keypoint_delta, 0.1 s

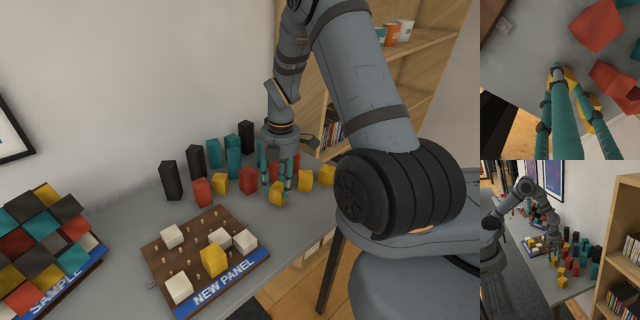R 86 500 561, 0 100 0, -58 0 81, 51. Base. Camera 557, -3 57 82, 100 5 0

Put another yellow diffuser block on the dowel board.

R492481493490500514512500484 B500500500
